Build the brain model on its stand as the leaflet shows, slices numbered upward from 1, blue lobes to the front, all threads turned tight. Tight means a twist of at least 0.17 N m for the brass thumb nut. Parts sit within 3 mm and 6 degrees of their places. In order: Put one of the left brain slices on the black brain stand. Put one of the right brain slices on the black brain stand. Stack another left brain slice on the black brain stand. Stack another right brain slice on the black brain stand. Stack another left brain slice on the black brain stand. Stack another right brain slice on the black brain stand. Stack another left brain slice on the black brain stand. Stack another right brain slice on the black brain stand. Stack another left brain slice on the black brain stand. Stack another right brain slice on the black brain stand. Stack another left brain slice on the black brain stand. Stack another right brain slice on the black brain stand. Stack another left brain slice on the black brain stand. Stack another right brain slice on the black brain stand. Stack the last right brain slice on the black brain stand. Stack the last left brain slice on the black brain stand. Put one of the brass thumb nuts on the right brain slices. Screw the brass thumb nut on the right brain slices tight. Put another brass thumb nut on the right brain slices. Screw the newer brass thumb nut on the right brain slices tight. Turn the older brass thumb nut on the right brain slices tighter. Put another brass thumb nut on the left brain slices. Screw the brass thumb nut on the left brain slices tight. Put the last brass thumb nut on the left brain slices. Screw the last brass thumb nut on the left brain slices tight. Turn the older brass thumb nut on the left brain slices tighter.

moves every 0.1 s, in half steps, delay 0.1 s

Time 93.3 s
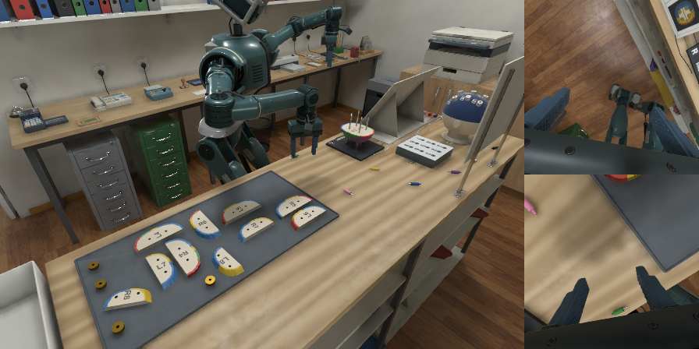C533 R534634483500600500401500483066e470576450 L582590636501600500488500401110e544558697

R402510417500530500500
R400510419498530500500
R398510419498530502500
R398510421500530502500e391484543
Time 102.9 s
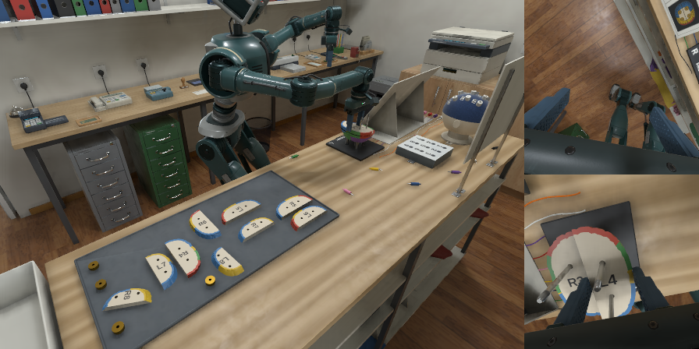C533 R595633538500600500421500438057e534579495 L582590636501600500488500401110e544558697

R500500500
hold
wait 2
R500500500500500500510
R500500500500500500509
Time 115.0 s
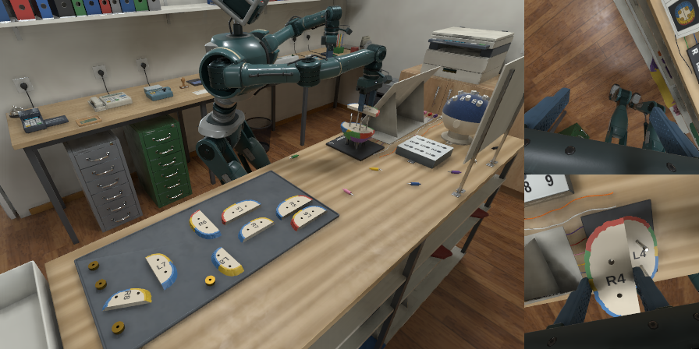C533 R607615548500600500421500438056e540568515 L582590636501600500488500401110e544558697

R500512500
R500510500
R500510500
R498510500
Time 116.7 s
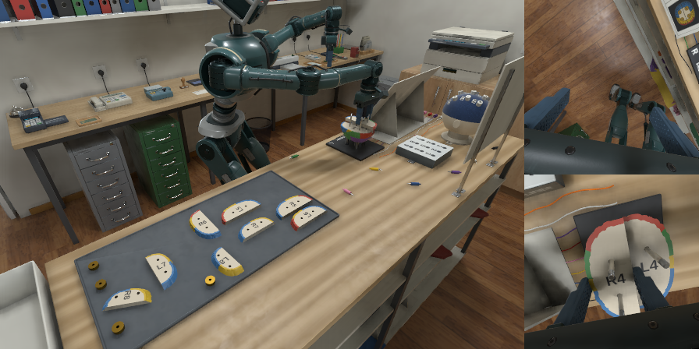C533 R607630548500600500421500438056e540576514 L582590636501600500488500401110e544558697

hold
hold
hold
hold
R500500500500500500510
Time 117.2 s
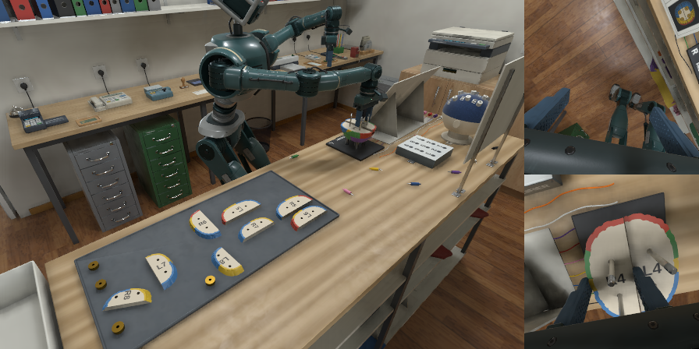C533 R607632548500600500421500438056e540577514 L582590636501600500488500401110e544558697

R500500500500500500509
hold
hold
R498498498
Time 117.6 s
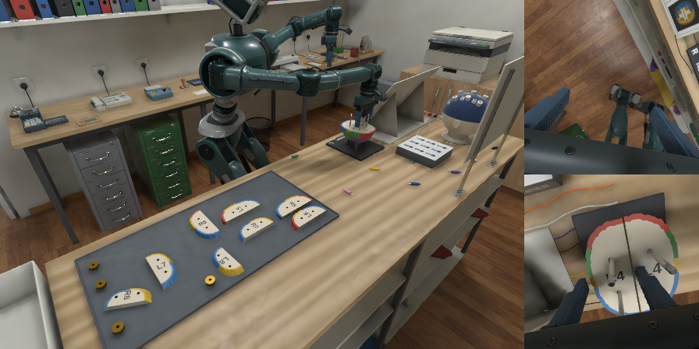C533 R607632548500600500421500438065e540577514 L582590636501600500488500401110e544558697

R496480496
R488464490
R461470469
R431486444
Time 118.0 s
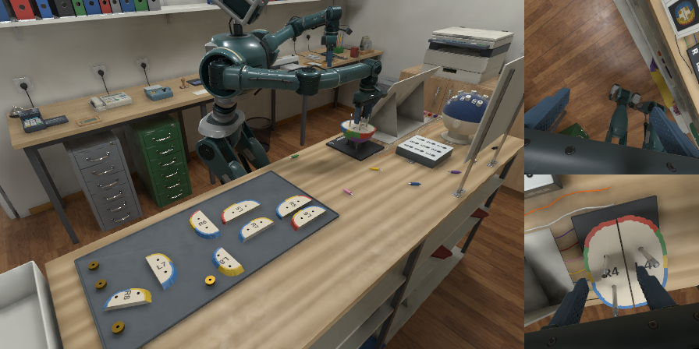C533 R604627546500600500421500438065e539575511 L582590636501600500488500401110e544558697

R410496428
R402498423
R400502419502510502500
R400508417502520502500
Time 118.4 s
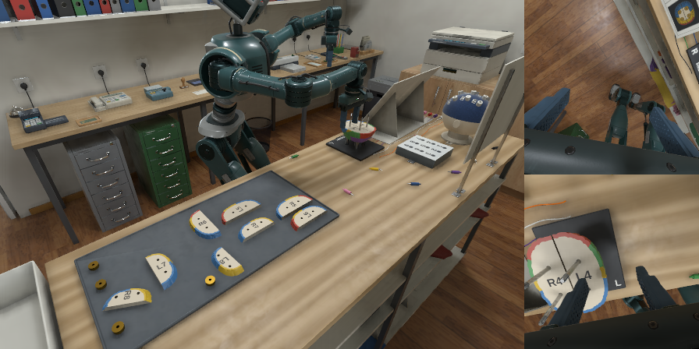C533 R585626530501600499421501439065e529576485 L582590636501600500488500401110e544558697

R404514412500530502500
R406516412500540504500
R406518412500544504500
R406520412500544502500
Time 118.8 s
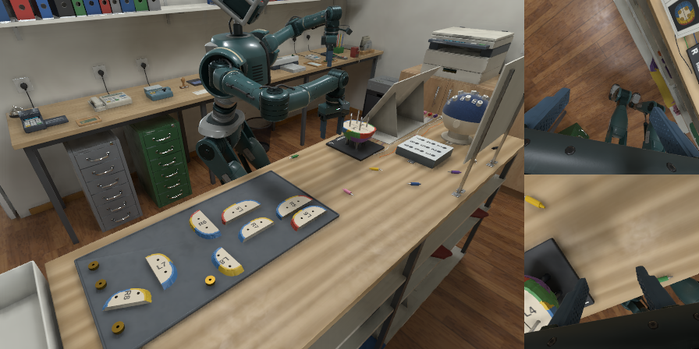C533 R564629511501600500408501461065e509578464 L582590636500600500488500401110e544558697

R408520412500544502500
R408518412500542502500
R406518412500542502500
R406518412500544500500
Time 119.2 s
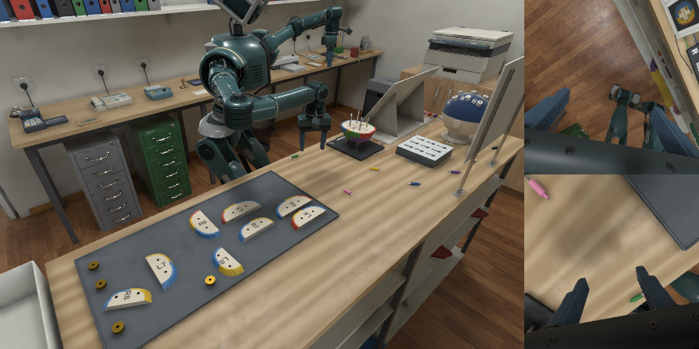C533 R543633492500600500400500493065e483578452 L582590636500600500488500401110e544558697

R408518412500544500500
R408518414500542502500
R406518416500542502500
R406518416500542502500
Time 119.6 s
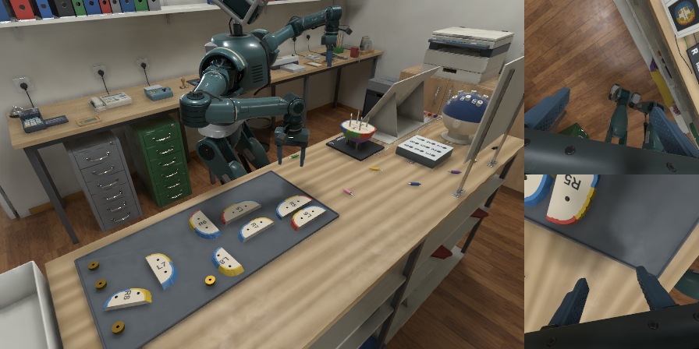C533 R522637472500600500404500527065e454575450 L582590636501600500488500401110e544558697

R408516416500542502500
R408516414500542500500e405478536
R406518414500542500500
R408518418500540500500
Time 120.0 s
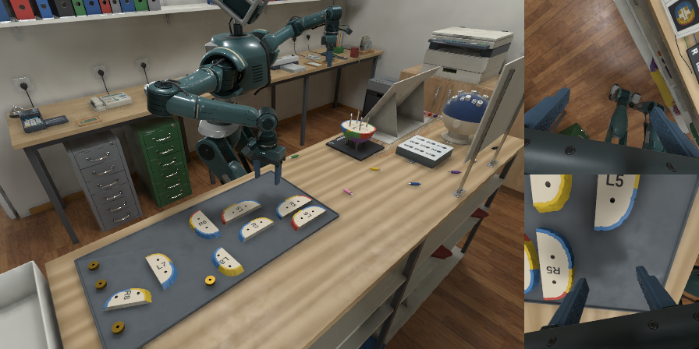C533 R501641454500600500417500556065e430569457 L582590636501600500488500401110e544558697

R416518424498536502500
R428516434498532502500
R449520453500524500500
R469524473500514500500
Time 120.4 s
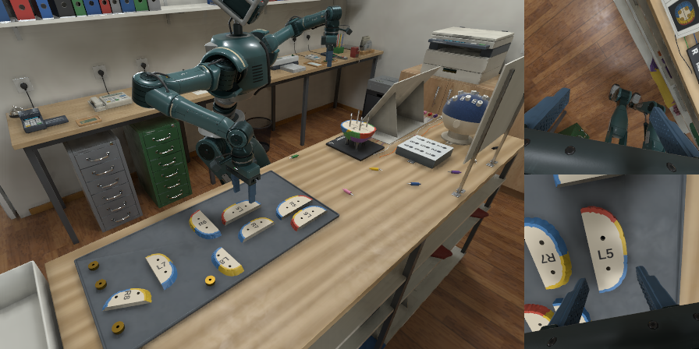C533 R483645438500600500435500576065e418565464 L582590636501600500488500401110e544558697

R486516486e496506502
hold
hold
hold
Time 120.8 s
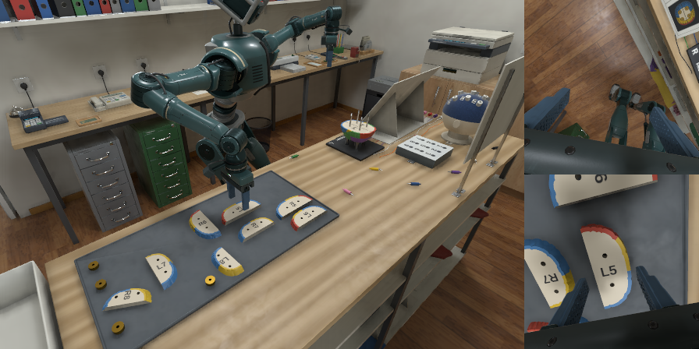C533 R480648436500600500438500579065e417566465 L582590636501600500488500401110e544558697

R498516500500502500500
R498532500
R498532500
R500526500
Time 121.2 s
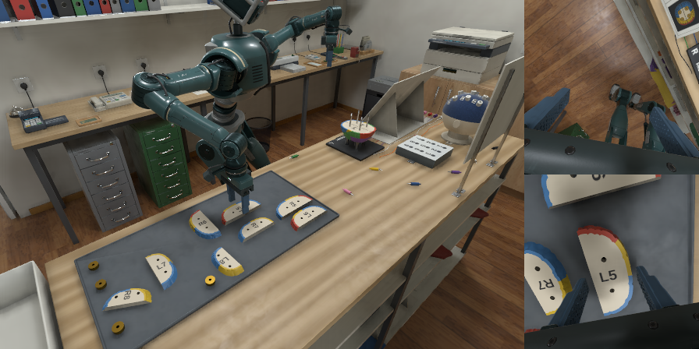C533 R480652436500600500439500579065e418566464 L582590636501600500488500401110e544558697

R500514500
hold
hold
R500500500500500500460
R500500500500500500460
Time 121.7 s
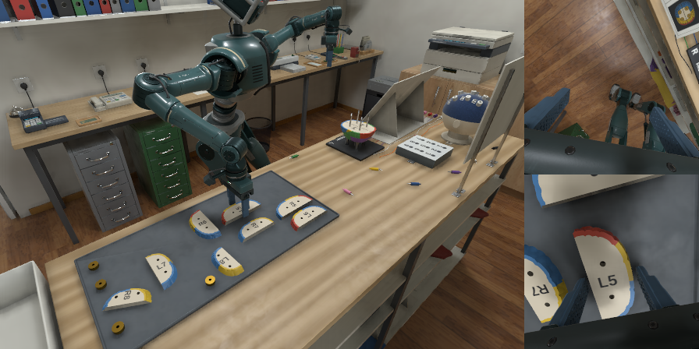C533 R480655435500600500439500579065e419566463 L582590636501600500488500401110e544558697

R500500500500500500460
R500500500500500500460
R500496500500500500490
R502478502500500500490
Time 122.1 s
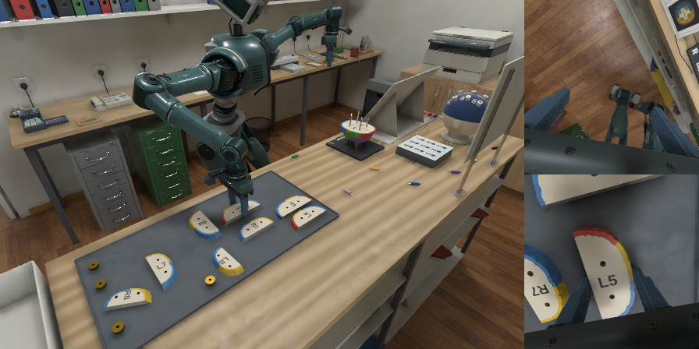C533 R480655435500600500439500579056e419566463 L582590636501600500488500401110e544558697

R510458510500496500490
R537454531500486500500
R565460554500476500500
R584464572500468500500
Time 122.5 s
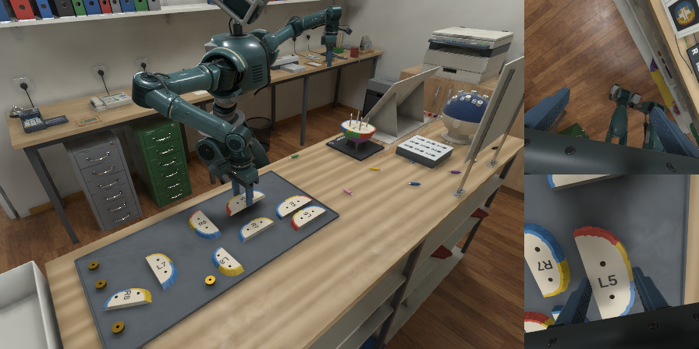C533 R485646440500600500433500574056e418565464 L582590636501600500488500401110e544558697

R592464580500464500500
R594464582500464500500
R594466582500464500500
R594466582502462500500
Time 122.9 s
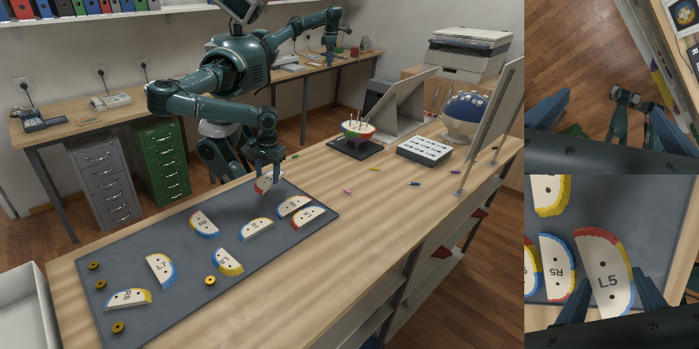C533 R506638458500600499416500554056e430569457 L582590636501600500488500401110e544558697

R594464582502462500500
R594464582500464500500e615522475
R594464584500464498500e624514487
R592464584500462498500e628506499
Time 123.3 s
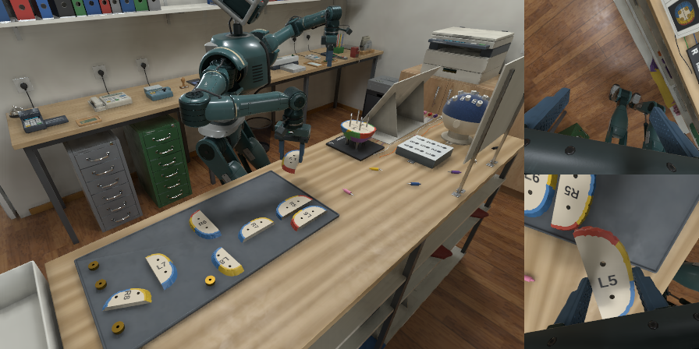C533 R527630476500600500404500527056e454575450 L582590635501600500488500401110e544557697

R592464584500462500500e628502509
R592464584502464500500
R592464584502464500500
R590466584500462498500
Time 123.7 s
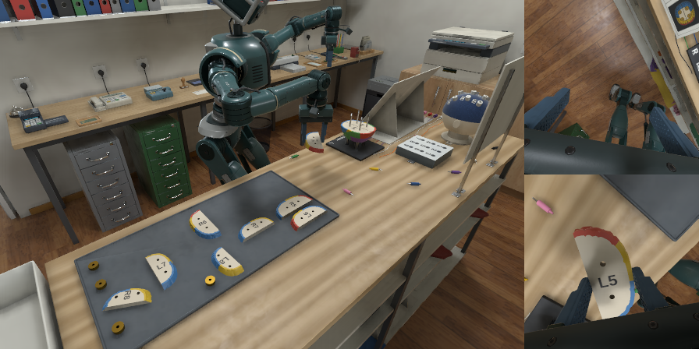C533 R548622495499600500400499499056e483575452 L582590636501600500488500401110e544558697

R592466586500462498500
R592466586500462498500
R592468586500462498500
R594480588500464498500
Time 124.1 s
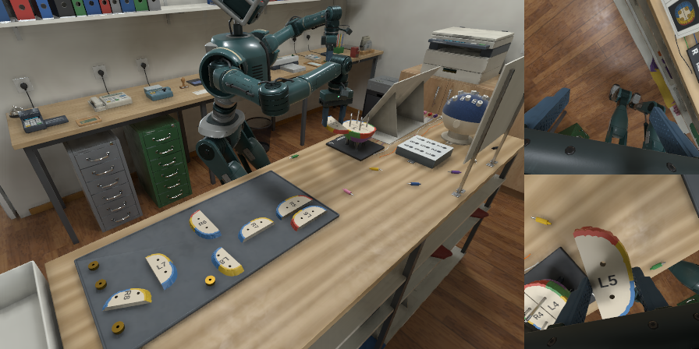C533 R568615514499600500405499469056e509573464 L582590636501600500488500401110e544558697

R594490588500466498500
R586500580500468498500
R574506568500472498500
R557508551500478498500
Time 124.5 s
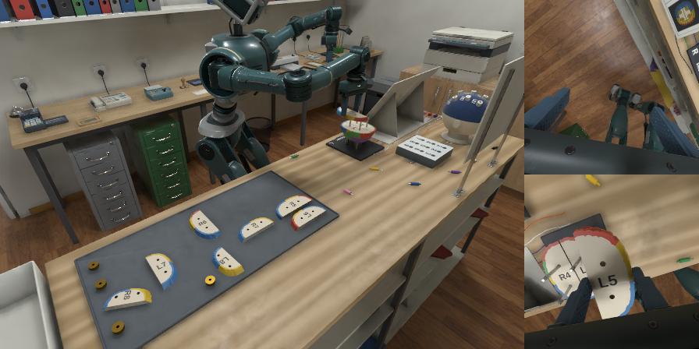C533 R588613532499600500416499446056e528571484 L582590636501600500488500401110e544558697

R541508535500486498500
R520506515500494498500
R506502504
hold
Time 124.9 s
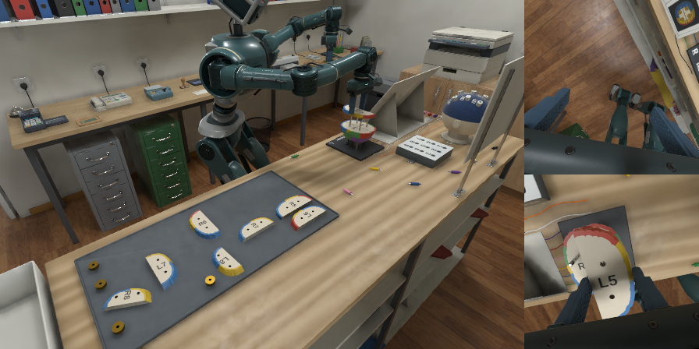C533 R595614539500600499421499439056e535570496 L582590636501600500488500401110e544558697

hold
hold
R502502498
R502504498502498500500
R502508498
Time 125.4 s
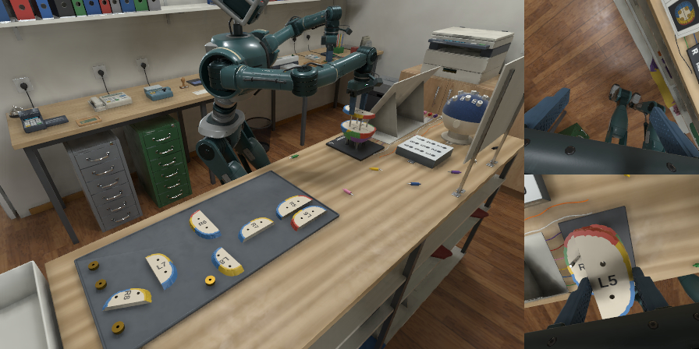C533 R596615538500600500421500439056e535570496 L582590636501600500488500401110e544558697

R500510498500500500500
R500510500
R500510500
R500510500
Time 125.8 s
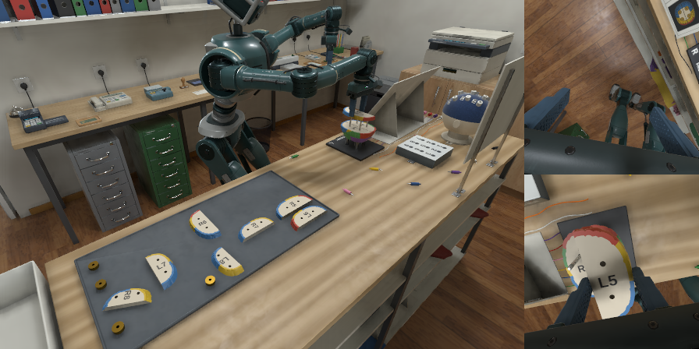C533 R596617538500600500421500438056e535571496 L582590636501600500488500401110e544558697

R500512500
R498512500
R498510500
hold
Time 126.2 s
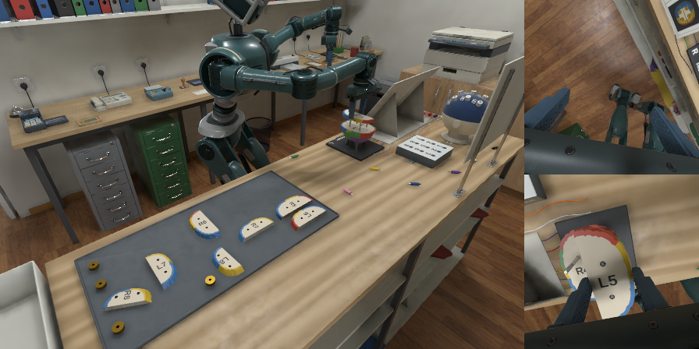C533 R595619538500600500421500438056e534573496 L582590636501600500488500401110e544558697

hold
hold
R500516500
R500534500
R500540500
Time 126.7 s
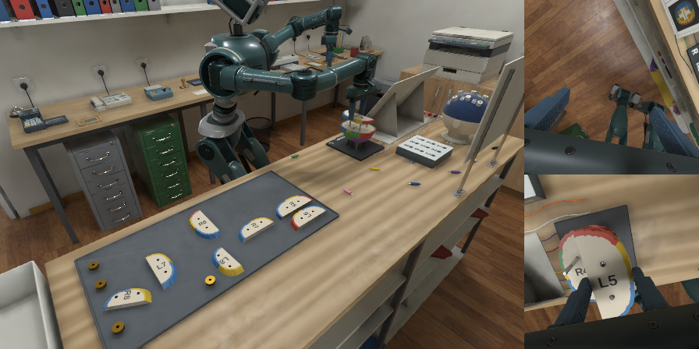C533 R596621538500600500421500438056e534574496 L582590636501600500488500401110e544558697

R500536500
R500528500
R500520500
hold
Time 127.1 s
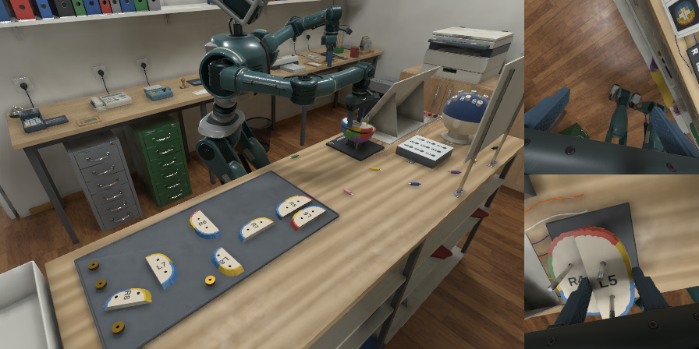C533 R596629538500600500421500438056e534578495 L582590636501600500488500401110e544558697

R500502500
hold
hold
R500500500500500500510
hold
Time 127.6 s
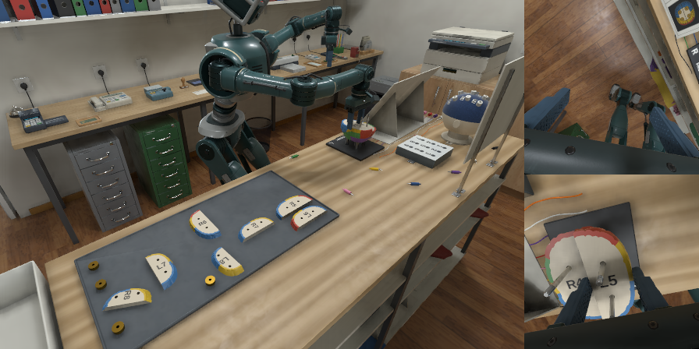C533 R596631538500600500421500438056e534578495 L582590636501600500488500401110e544558697

hold
hold
R498488498
R494468496
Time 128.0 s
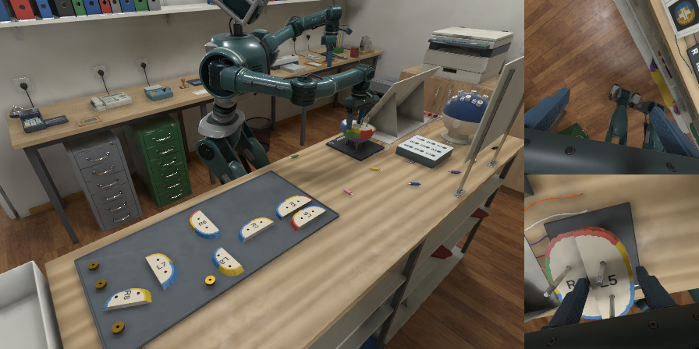C533 R596631538500600500421500438066e534578495 L582590636501600500488500401110e544558697

R475464481
R447478457
R426494434500494500500
R418504418500482500500
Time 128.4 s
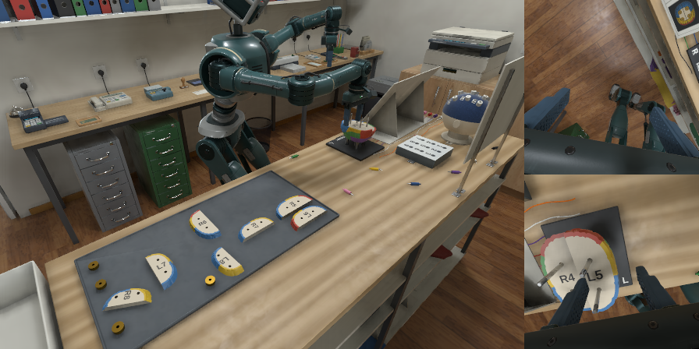C533 R590625534500600500421500438066e530576488 L582590636501600500488500401110e544558697

R420514408500466502500
R425522400500454502500
R429524398500448502500
R431524396500446502500e406498434
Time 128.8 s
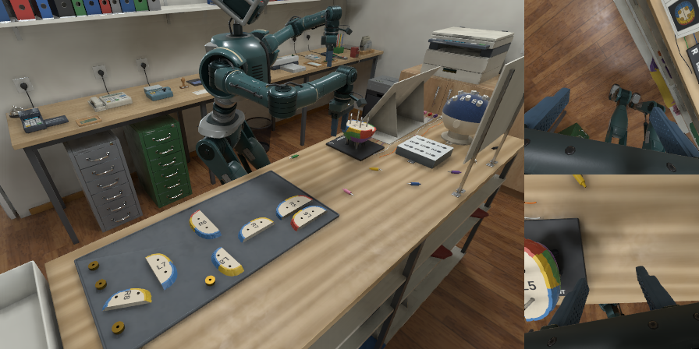C533 R572627514501600500438500422066e513578467 L582590636501600500488500401110e544558697

R431524396500446502500
R431524398500446502500
R431526398500446502500
R433524398500446500500
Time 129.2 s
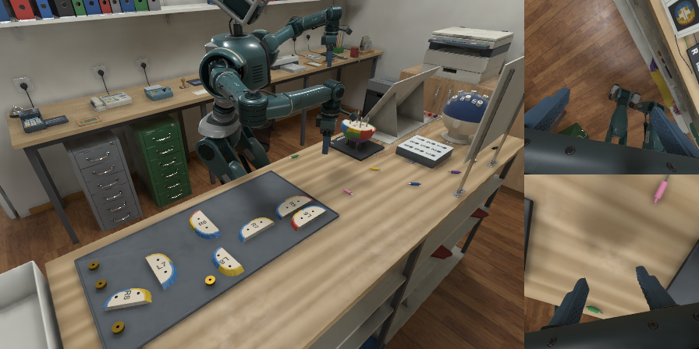C533 R557632491500600500475500403066e491578454 L582590636501600500488500401110e544558697

R433524398500444500500
R433524398500444500500
R433524398500446500500
R433524396498446502500
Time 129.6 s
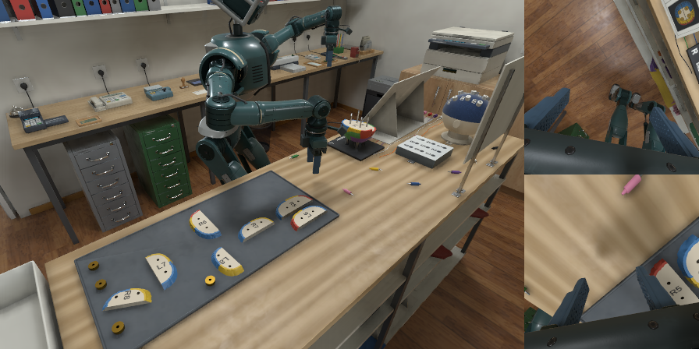C533 R541638468500600501517501401066e469578449 L582590636501600500488500401110e544558697

R437524402498448502500
R444522415500454500500
R454522435500464500500
R471526457500476500500
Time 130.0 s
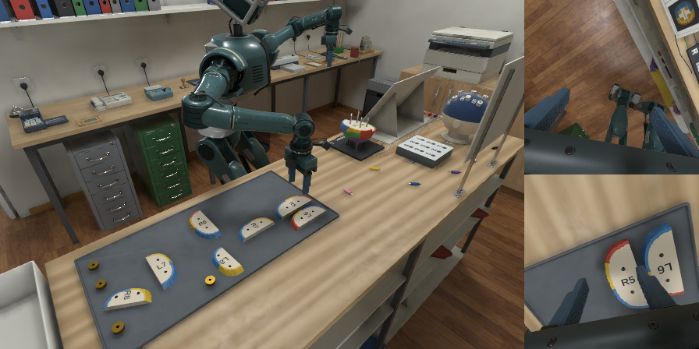C533 R527643447500600500552500415066e453576450 L582590636501600500488500401110e544558697

R485522476500488500500
R494510490
hold
R500500500498500500500
